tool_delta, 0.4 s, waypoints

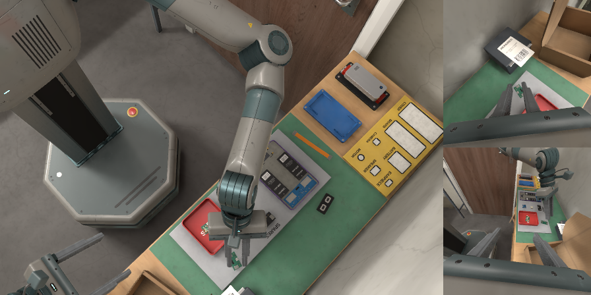R -244 978 50, 57 67 48, 64 0 -77, 90. L 37 1105 49, 2 86 -50, -100 0 -5, 26. Base. Camera 1179, 0 96 29, 100 0 0

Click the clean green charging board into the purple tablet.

R500500500 L501502500478501535508 B500500500
